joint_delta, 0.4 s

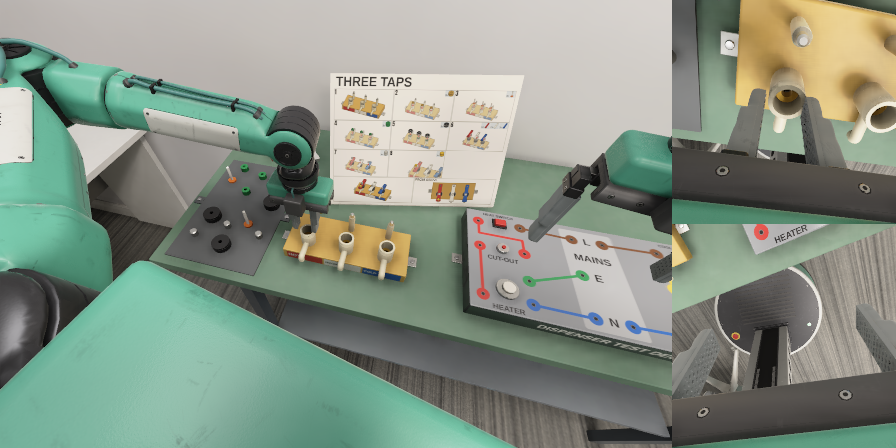R joints 114 45 -84 127 -63 97 -95, 396 -155 288, 0 0 -100, 0 -100 0, 110. L joints 100 59 -107 132 89 -81 83, 420 243 84, -1 0 -100, 18 -98 0, 29. Torso joints 616. Base. Head 25 52. Camera 123 32 546, 55 26 -79, 43 -90 0

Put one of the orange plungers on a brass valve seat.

L514597510499513470403487 B500500500
